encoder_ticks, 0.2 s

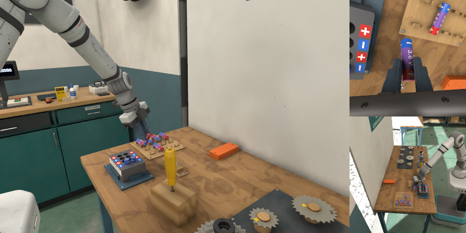R joints -40 30 106 -27 31 -61, 532 325 120, 34 -2 -94, 79 54 28, 17. Torso joints 494. Camera 319 -433 446, 39 87 -31, 91 -42 -3
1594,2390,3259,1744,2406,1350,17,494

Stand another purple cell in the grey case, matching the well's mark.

1490,2387,3311,1491,2585,1503,0,494
